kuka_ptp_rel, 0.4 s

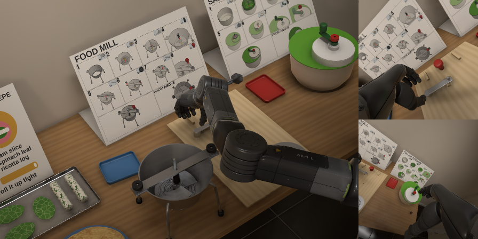R joints 137 13 -69 82 -91 112 -112, 436 -9 443, 0 0 -100, 100 0 0, 96, tips 15 -12 123, 21 106 124, 4 106 125, -13 107 122, -28 104 102. L joints 121 56 -123 78 83 -47 37, 636 428 82, 0 0 -100, -98 -18 0, 36, tips 15 -23 124, 21 -72 125, 4 -74 125, -12 -74 121, -28 -76 110. Torso joints 195. Base. Camera -566 945 1350, 67 -26 -70, -41 -91 -6

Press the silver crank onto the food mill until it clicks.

L: PTP_REL {A1 -0.22, A2 0.35, A3 -0.05, A4 0.29, A5 -0.32, A6 0.29, A7 0.13}
L: GRIP(38.0)
L: SET_thumb({thumb_x -0.4, thumb_y 4.3, thumb_z 0.1})
L: SET_index({index_x 0.0, index_y -1.7, index_z -0.4})
L: SET_middle({middle_x 0.0, middle_y 1.3, middle_z 0.3})
